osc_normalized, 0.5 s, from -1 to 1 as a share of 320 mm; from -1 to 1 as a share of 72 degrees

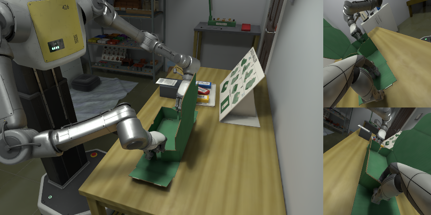R 573 -89 792, -5 9 -99, 25 97 8, 0, tips 18 43 122, 20 57 122, 7 48 68, -11 47 60. L 538 296 778, 0 2 -100, -11 99 2, 41, tips 14 -21 134, 25 -78 134, 7 -79 134, -11 -43 71. Base. Camera 875 -633 1403, -37 76 -54, 90 44 0

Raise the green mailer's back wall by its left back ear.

[0.000, 0.001, -0.005, 0.000, 0.000, 0.000, 1.00, 0.000, 0.000, 0.000, 0.000, 0.000, 0.000, 0.000, 0.000, 0.000, 0.000, 0.000, 0.000, 0.007, -0.052, -0.007, 0.004, -0.001, 0.000, 0.08, 0.000, 0.000, 0.000, 0.002, -0.015, 0.003, 0.002, -0.011, 0.004, 0.000, 0.000, 0.000, 0.000, 0.000, 0.000]
